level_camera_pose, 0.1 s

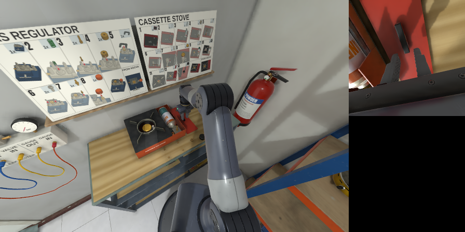R 75 636 554, 3 100 -6, 87 0 50, 28. Base. Camera 1497, 0 75 66, 100 0 0
R519659388503600494587500550028 B500500500

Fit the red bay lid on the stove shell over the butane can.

R518660389
